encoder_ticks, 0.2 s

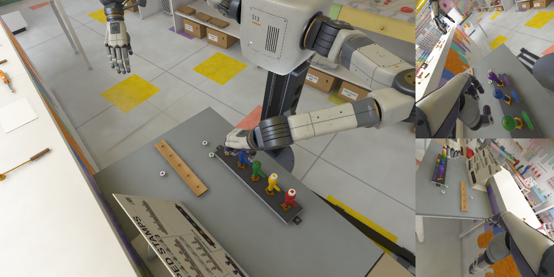R joints -39 117 42 97 129 -55 -32, 540 -319 1113, 0 0 -100, 65 76 0, 96, tips 15 -12 123, 21 106 124, 4 106 125, -13 107 122, -28 104 102. L joints 106 58 -113 99 129 -58 -63, 507 217 989, 2 -1 -100, -1 100 -1, 17, tips 17 -24 107, 17 -70 108, 6 -43 74, -10 -40 66, -21 -39 60. Torso joints 696. Base. Camera 885 500 1638, -42 -48 -77, -71 70 -5
1609,3377,2522,3155,3515,1427,1685,96,15,-12,123,21,106,124,4,106,125,-13,107,122,-28,104,102,3248,2712,765,3179,3521,1392,1327,17,17,-24,107,17,-70,108,6,-43,74,-10,-40,66,-21,-39,60,696,0,0,2048

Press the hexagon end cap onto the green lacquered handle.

1609,3376,2523,3154,3516,1425,1684,96,15,-12,123,21,106,124,4,106,125,-13,107,122,-28,104,102,3229,2616,783,3122,3570,1326,1216,17,16,-24,107,17,-70,108,6,-44,74,-10,-40,66,-21,-39,60,695,0,0,2048
